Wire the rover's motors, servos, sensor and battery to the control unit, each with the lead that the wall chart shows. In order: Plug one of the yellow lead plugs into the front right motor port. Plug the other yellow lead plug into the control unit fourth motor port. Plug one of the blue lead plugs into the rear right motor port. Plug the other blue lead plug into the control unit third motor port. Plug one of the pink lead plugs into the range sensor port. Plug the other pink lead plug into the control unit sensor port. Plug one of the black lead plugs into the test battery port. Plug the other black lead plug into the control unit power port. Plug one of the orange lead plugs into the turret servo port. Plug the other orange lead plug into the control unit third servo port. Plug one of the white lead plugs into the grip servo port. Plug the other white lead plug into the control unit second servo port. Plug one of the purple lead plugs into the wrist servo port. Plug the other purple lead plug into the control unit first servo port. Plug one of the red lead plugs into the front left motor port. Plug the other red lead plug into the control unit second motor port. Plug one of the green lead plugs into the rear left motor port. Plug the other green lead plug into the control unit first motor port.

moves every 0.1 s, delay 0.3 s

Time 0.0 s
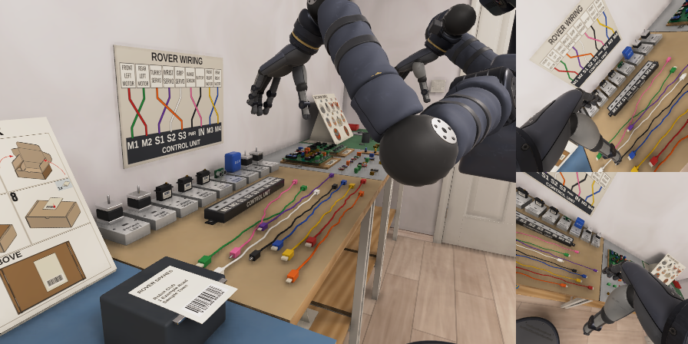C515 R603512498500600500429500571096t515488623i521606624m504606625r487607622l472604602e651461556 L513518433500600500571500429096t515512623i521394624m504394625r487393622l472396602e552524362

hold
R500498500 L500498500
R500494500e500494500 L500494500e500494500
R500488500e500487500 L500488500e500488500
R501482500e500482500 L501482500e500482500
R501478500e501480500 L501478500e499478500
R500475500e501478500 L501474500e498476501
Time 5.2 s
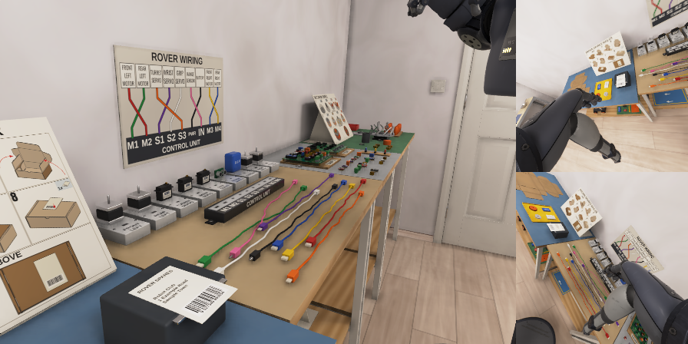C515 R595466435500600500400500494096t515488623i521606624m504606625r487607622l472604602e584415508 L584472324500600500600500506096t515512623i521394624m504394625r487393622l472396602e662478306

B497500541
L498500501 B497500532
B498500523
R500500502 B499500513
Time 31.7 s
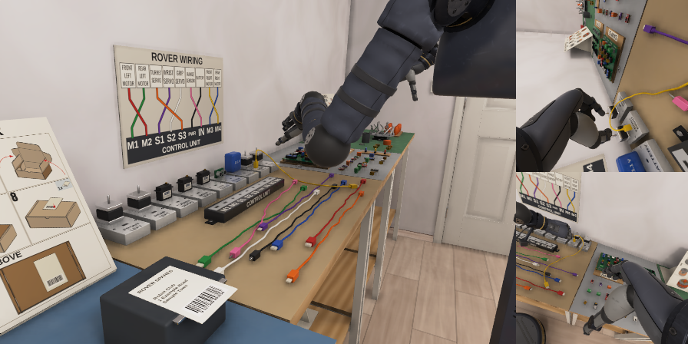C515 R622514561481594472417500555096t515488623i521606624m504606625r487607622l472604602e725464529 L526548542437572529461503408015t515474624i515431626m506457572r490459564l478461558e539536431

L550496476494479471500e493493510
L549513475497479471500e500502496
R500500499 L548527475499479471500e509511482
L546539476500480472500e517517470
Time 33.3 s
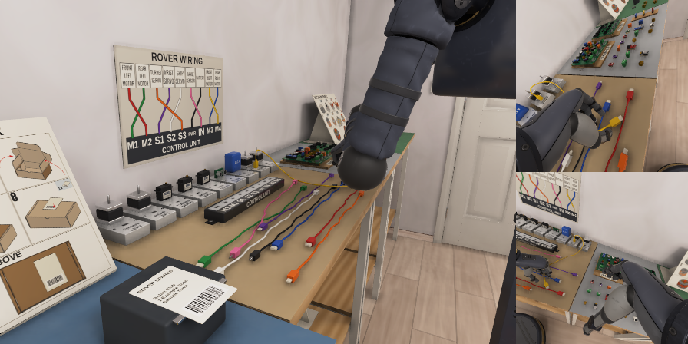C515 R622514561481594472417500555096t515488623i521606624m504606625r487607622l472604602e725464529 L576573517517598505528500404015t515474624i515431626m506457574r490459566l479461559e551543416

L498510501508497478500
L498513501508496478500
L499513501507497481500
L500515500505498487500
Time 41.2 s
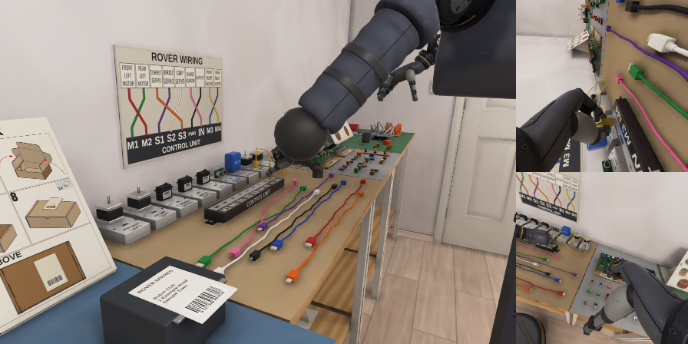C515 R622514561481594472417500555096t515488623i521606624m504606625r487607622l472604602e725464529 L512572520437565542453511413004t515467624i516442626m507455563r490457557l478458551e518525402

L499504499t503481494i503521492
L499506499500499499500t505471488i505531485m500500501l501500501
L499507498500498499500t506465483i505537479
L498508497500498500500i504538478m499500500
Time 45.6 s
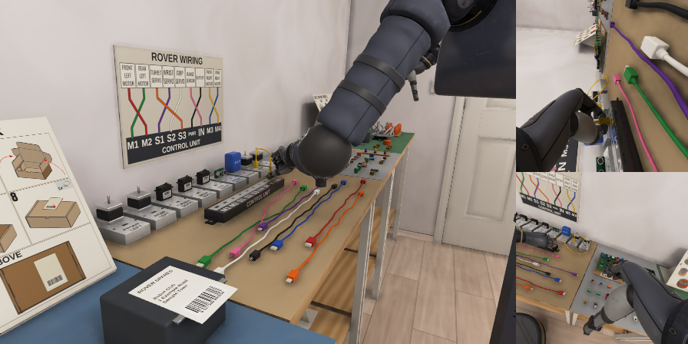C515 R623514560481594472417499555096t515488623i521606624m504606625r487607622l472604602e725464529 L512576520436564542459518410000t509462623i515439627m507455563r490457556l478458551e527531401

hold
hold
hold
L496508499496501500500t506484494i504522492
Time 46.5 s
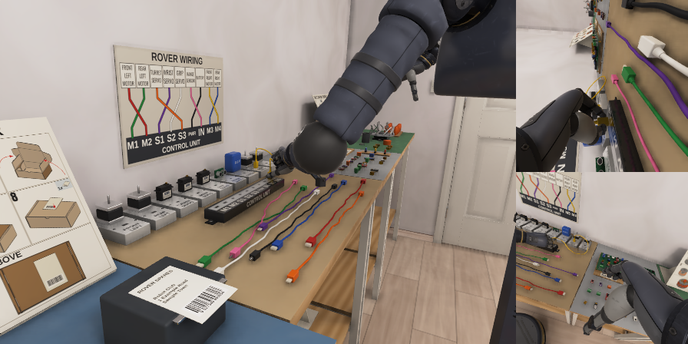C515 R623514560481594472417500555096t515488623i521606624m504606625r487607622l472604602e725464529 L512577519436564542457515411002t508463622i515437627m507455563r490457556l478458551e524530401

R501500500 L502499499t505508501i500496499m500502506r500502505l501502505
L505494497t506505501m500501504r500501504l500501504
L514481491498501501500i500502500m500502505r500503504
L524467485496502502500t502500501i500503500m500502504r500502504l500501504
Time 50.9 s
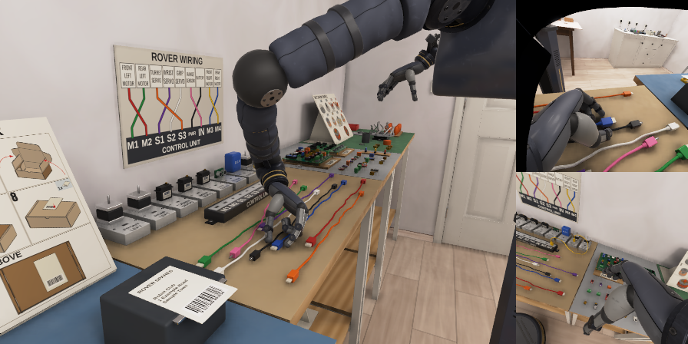C515 R622514561481594472417500555096t515488623i521606624m504606625r487607622l472604602e725464529 L511583416467570437411500546015t515474625i515432625m506456574r490460566l479461560e500502401

hold
Lt500494500i500505500
Lt499494500i500505500
Lt499495500i500505500
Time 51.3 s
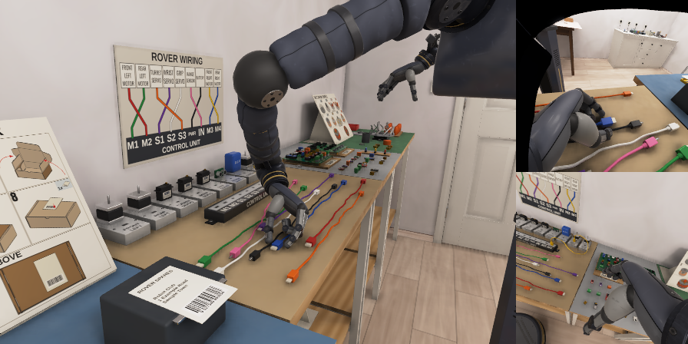C515 R622514561481594472417500555096t515488623i521606624m504606625r487607622l472604602e725464529 L511583416467570437411500546014t515473625i515433625m506456574r490460566l479461560e500502401

hold
L500501500t500492498i501507498l500500499
Lt500486496i502513496m500500497r500500497l501500498
Li502513496l501500497
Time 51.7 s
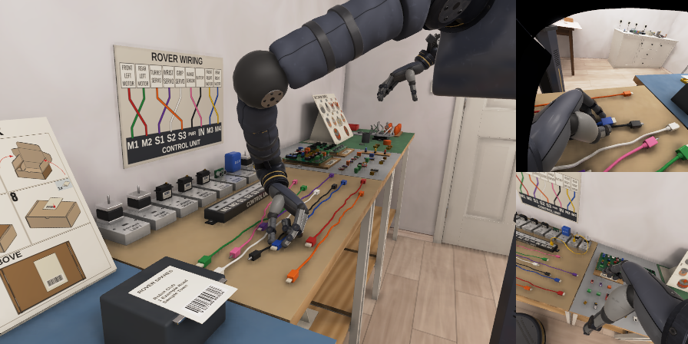C515 R622514561481594472417500555096t515488623i521606624m504606625r487607622l472604602e725464529 L511583416467570437411500546005t516467625i515438626m506456574r490460566l479461560e500502401

Lt500485495i502514495m500500497r500500497
Lt501483494i503515495m500500497r500500497l501500497
Li503516494m500500497
Lt500485495i502514495m500500497r500500497l500500498
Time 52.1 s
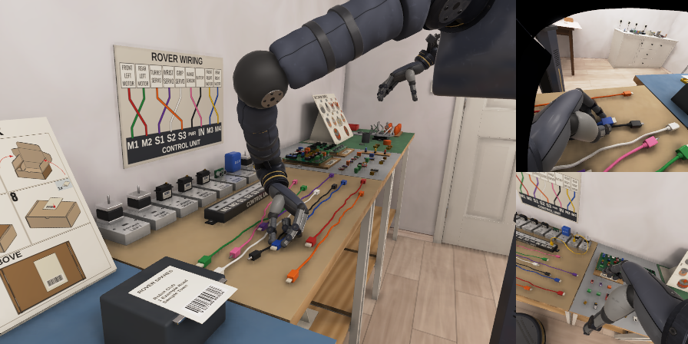C515 R622514561481594472417500555096t515488623i521606624m504606625r487607622l472604602e725464529 L511583416467570437411500546003t516466625i516440626m506456572r491460563l479461557e500502401

L500500500t500487496i501512496m500500497r499500497l500500498
L500497500t500485495i502514495m500500497l500500498
L500492500t500486496i502513496m500500497r500499498l500499498
L500485499t500491497i501509497m500500497r500499498
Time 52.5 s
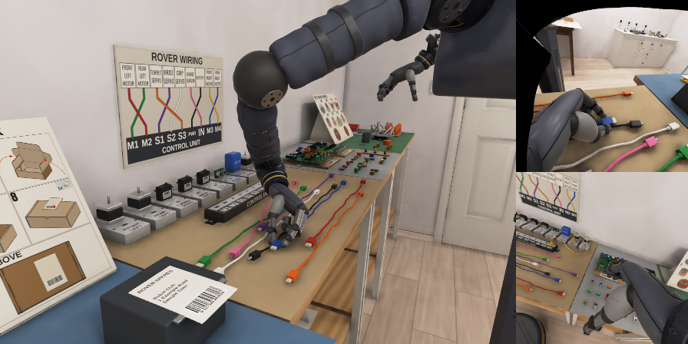C515 R622514561481594472417500555096t515488623i521606624m504606625r487607622l472604602e725464529 L511583416467570437411500546003t516466625i516440626m506456568r491460560l479461555e500502401

L500478500i501508498r500499499l500499499
L500477500r500498500l500499500
L500486500m500500501
hold
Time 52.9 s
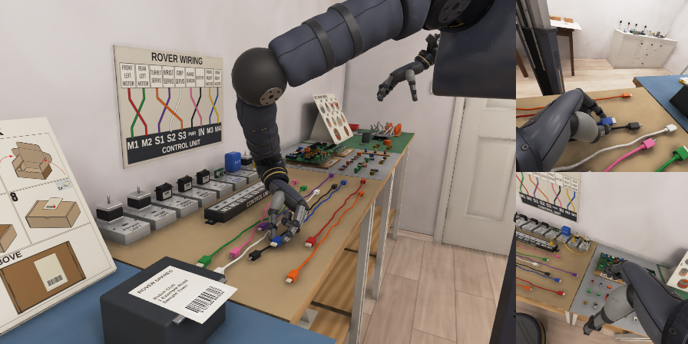C515 R622514561481594472417500555096t515488623i521606624m504606625r487607622l472604602e725464529 L512578416467570437412500547003t515466625i515440626m506456564r490459557l479460552e499499398

hold
L500488500t501492498
L500475502500499499500i502510497
L499465512503496499500e493481496
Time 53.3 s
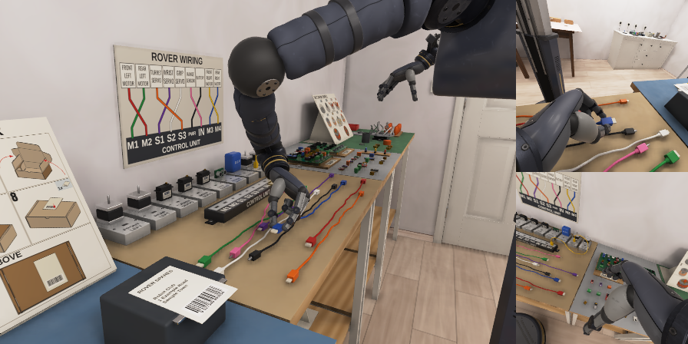C515 R622514561481594472417500555096t515488623i521606624m504606625r487607622l472604602e725464529 L511573416467570437411499546003t515465625i515439626m507456565r490457558l478459552e498497397

L499461525507493499500t501490497i502511496e491476501
L498458538511490497500t501488496i502512496m500500499r499500499e492478504
L498458547513487496500t501486496i502513496l500499499e494484506
L497459552514485496500t501485495i501514495e495488509
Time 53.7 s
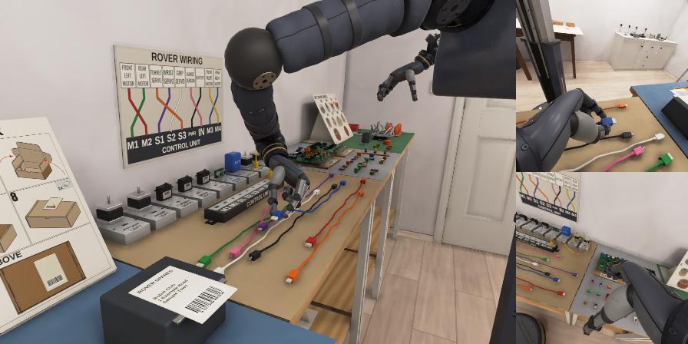C515 R622514561481594472417500555096t515488623i521606624m504606625r487607622l472604602e725464529 L511562419470573438410499543003t515466625i516440626m507456565r490457558l478459552e495490396

L498462554515484497500t502484495i502516495m500499499r500499499e495489514
L498465556516484497500t502484495i503517494
L498469557517484498500
L499474559517484499500i502516494
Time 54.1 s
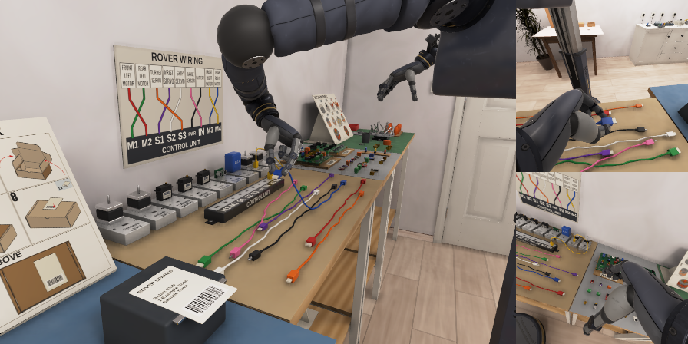C515 R622514561481594472417500555096t515488623i521606624m504606625r487607622l472604602e725464529 L511547437482583448404497528003t515465625i516440626m507456564r490457557l478459552e494485398

L499479561518483501500
L499484563519483502500
L499489563519483503500
L500494564519482504500
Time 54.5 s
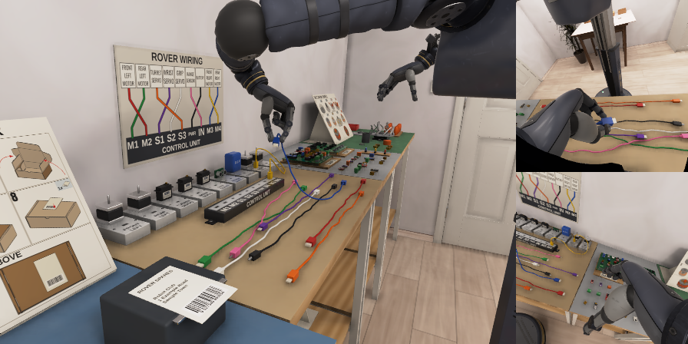C515 R622514561481594472417500555096t515488623i521606624m504606625r487607622l472604602e725464529 L511533465496595470400496500003t515466625i516440626m507455563r490457556l478458551e492483407

L500498564519481506500
L501501564519482507500
L501502565520482508500
L501504565519482508500
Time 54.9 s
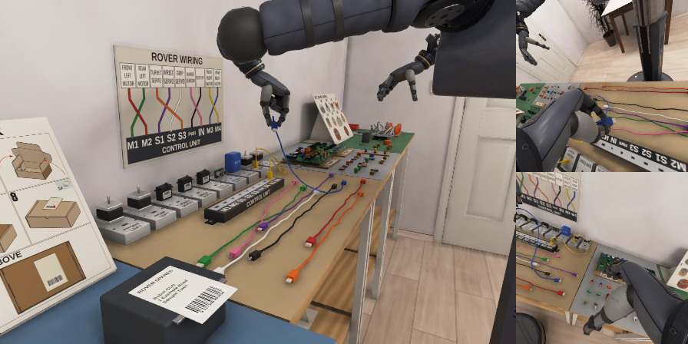C515 R622514561481594472417500555096t515488623i521606624m504606625r487607622l472604602e725464529 L511529490497600492403495477003t515466625i516440626m507455563r490457556l478458551e493484414

L501505565518482509500
L502508565518482510500
L502509565517482512500
L503512565516482513500
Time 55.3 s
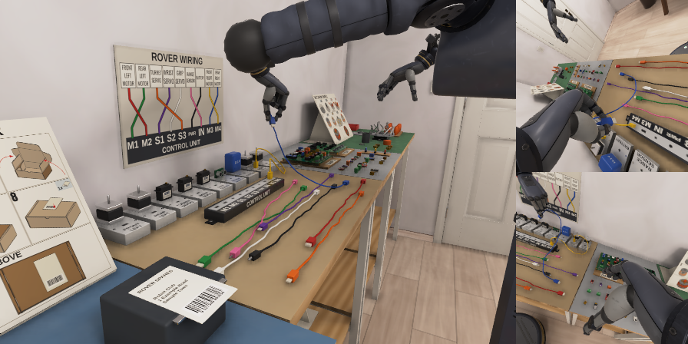C515 R622514561481594472417500555096t515488623i521606624m504606625r487607622l472604602e725464529 L511529522484597519415496448003t515466625i516440626m507455563r490457556l478458551e496489427

L503514565516482514500
L504521564515482514500
L504529560513483513500
L504544547510487511500
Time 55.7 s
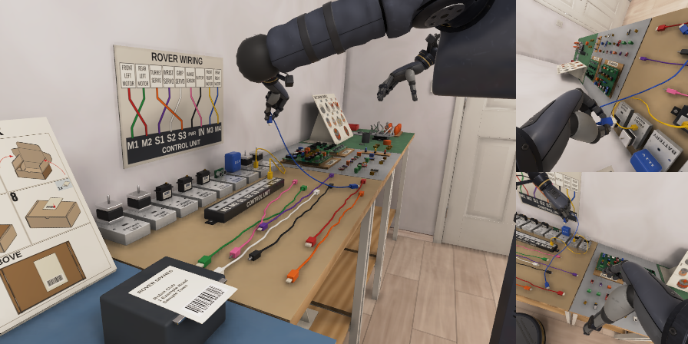C515 R622514561481594472417500555096t515488623i521606624m504606625r487607622l472604602e725464529 L510532547465588531430498429003t515466625i516440626m507455563r490457556l478458551e501492438

L502554532508492509500
L501557515505496505500e530520516
L501552503e521514509
L500542498
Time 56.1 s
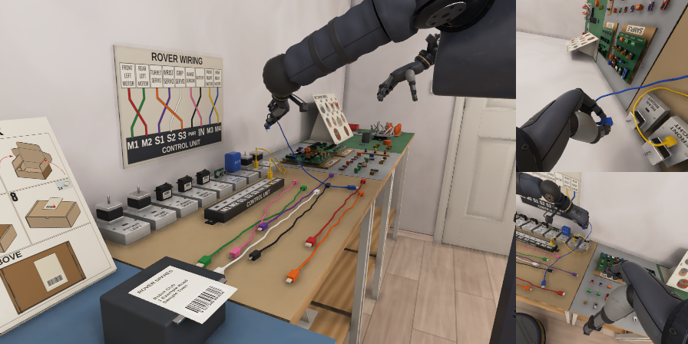C515 R622514561481594472417500555096t515488623i521606624m504606625r487607622l472604602e725464529 L511543571444575535449501414003t515466625i516440626m507455563r490457556l478458551e516501456

L501531498
L501518500t502487496i502511496
L500510500500500501500t501491498i501508498
L500504500m500501501r500501500
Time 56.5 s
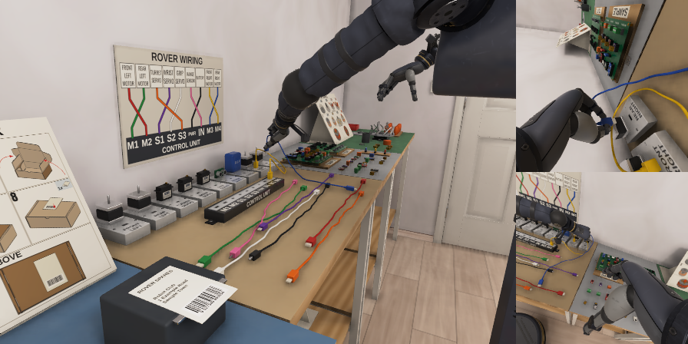C515 R622514561481594472417500555096t515488623i521606624m504606625r487607622l472604602e725464529 L511565575439571536452503412003t515466625i516440626m507455563r490457556l478458551e527508462

Lr500501501l501500501
L500500499m500501501
hold
hold
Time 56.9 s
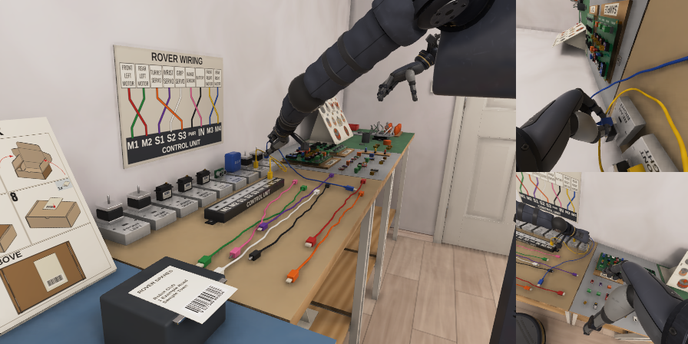C515 R622514561481594472417500555096t515488623i521606624m504606625r487607622l472604602e725464529 L511569575439571536452503412004t515466625i515439626m507455563r490457556l478458551e529509462

hold
L500503499502500500500
L500507498503501500500
L500508498
L499504500
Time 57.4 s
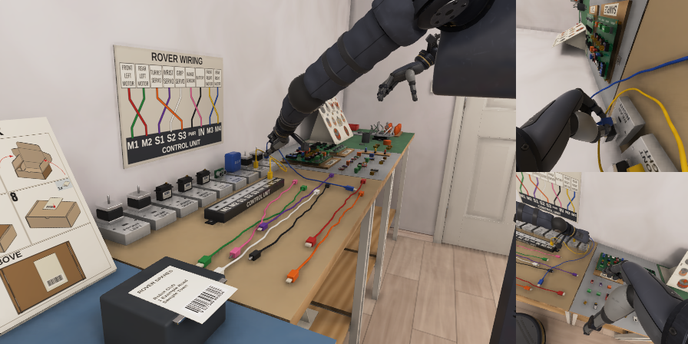C515 R622514561481594472417500555096t515488623i521606624m504606625r487607622l472604602e725464529 L511569575439571536452503412003t515466625i515439626m507456564r490458557l479458552e529509462

L500503500501500500500
L500503499
L500504499502500499500
L499504499
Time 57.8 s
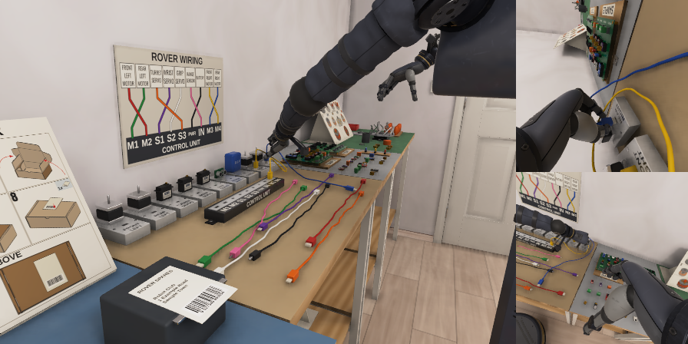C515 R622514561481594472417500555096t515488623i521606624m504606625r487607622l472604602e725464529 L511572575439570538451505413003t515466625i515439626m507456564r490458557l479458552e530511462

Lt501490497i502510497m500500501
L499503499t502489496i502512496m500499500
Lt502487496i502513496m500499499r500500499l500500499
Lt502486496i502515495
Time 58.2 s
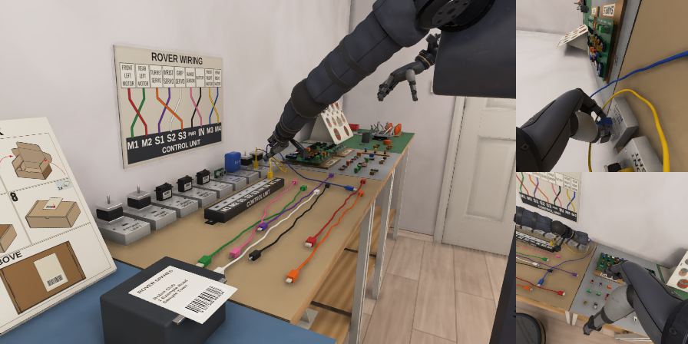C515 R623514561481594472417500555096t515488623i521606624m504606625r487607622l472604602e725464529 L511573575440569540451507413003t514465625i515439626m507456564r490458557l479458552e531512461

Lt503485496i503516495r500499499
Lt503484495i503518494m500500499
Lt504480493i504521492
L498504499501499499500t505470486i506532485m500500501
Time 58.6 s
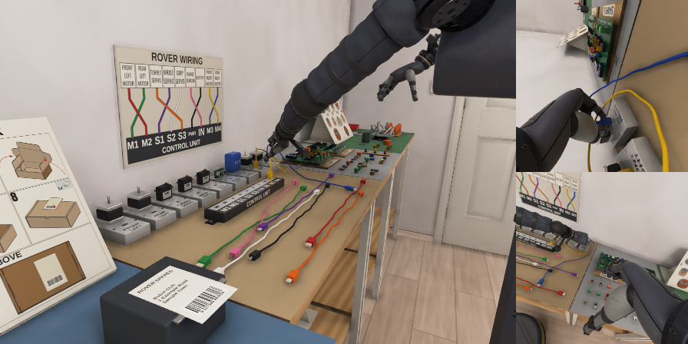C515 R623514561481594472417500555096t515488623i521606624m504606625r487607622l472604602e725464529 L511573575440569540451507413003t513465624i515439626m507455564r490458557l478458551e531512461

L498505498t506464482i507537480m500500501
L498506498501499499500t506464482
L497506498501499499500m500500499
hold
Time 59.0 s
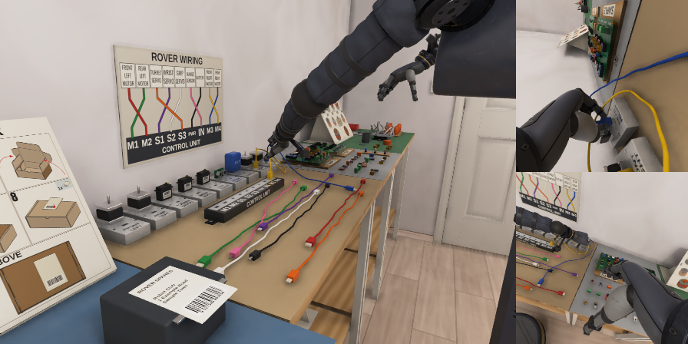C515 R623514561481594472417500555096t515488623i521606624m504606625r487607622l472604602e725464529 L511573575440569540452509413001t513463624i516439626m507455563r490457556l478458551e531513461

L497505498500499500500
hold
hold
hold
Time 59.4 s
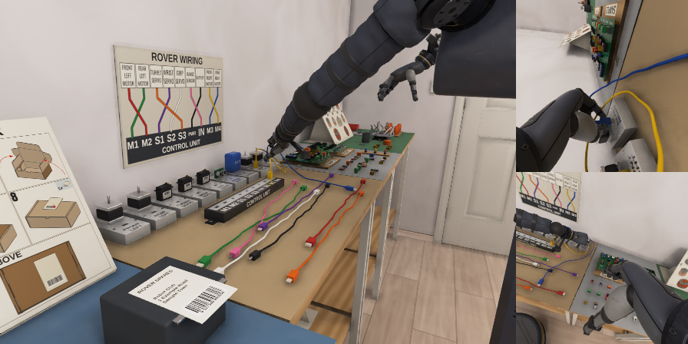C515 R623514561481594472417500555096t515488623i521606624m504606625r487607622l472604602e725464529 L511573575440569541452511413001t511463624i515439626m507455563r490457556l478458551e532514460

L497506497500499499500
L497508497501498499500
L496509497502498499500
L496510497502498498500
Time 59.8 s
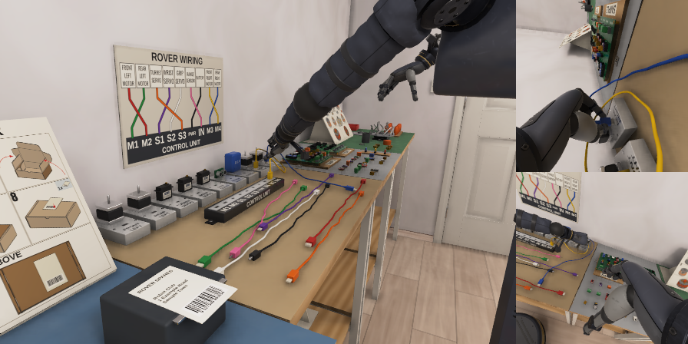C515 R623514561481594472417500555096t515488623i521606624m504606625r487607622l472604602e725464529 L511573575440569542453512413001t511463624i515439626m507455563r490457556l478458551e532514460

L495511496501498498500
L495512496501498499500
L495512496
hold
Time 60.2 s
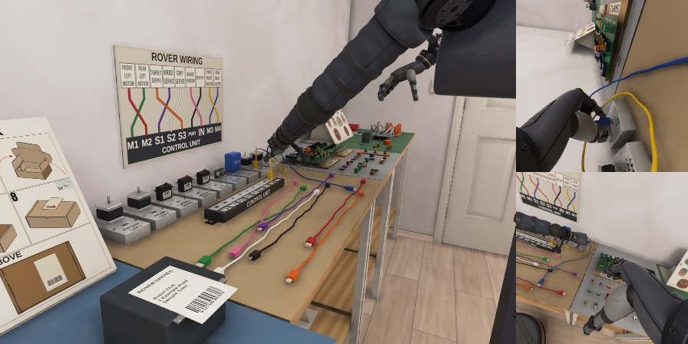C515 R623514560481594472417499555096t515488623i521606624m504606625r487607622l472604602e725464529 L511574575441568544455517413000t510462624i515439626m507455563r490457556l478458551e534517459

L495511497
hold
hold
L495510497
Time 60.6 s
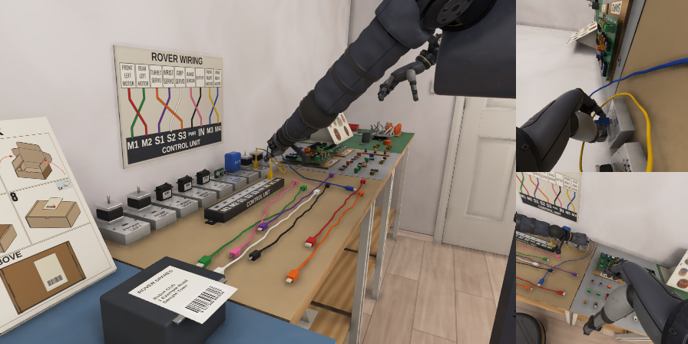C515 R623514560481594472417499555096t515488623i521606624m504606625r487607622l472604602e725464529 L511574574441567545455519413000t508461623i515438626m507455563r490457556l478458551e535518458

L495509497497500500500t510472487i506533484r500500499
L495508498496500500500t509475490i505529487
L496506498496500501500t509479492i505527489
L497505498496500501500t508481493i503525490
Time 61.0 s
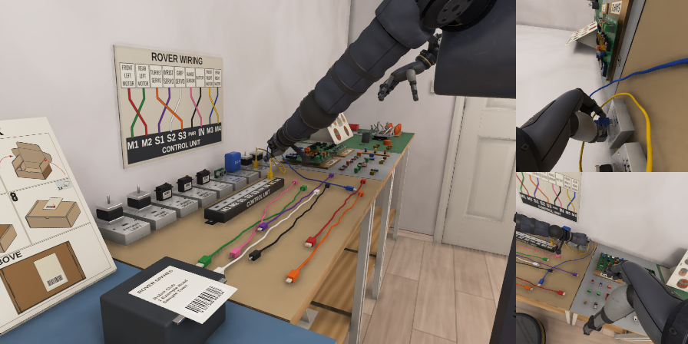C515 R623514560481594472417499555096t515488623i521606624m504606625r487607622l472604602e725464529 L511574574441567544455518413000t508461623i516438626m507455563r490457556l478458551e535518458

L497503499495501501500t508482494i504523492
L497502499495501501500t507483494i502522492
L497502499495501502500t506486495i496521492
L498500499496501502500i498521492
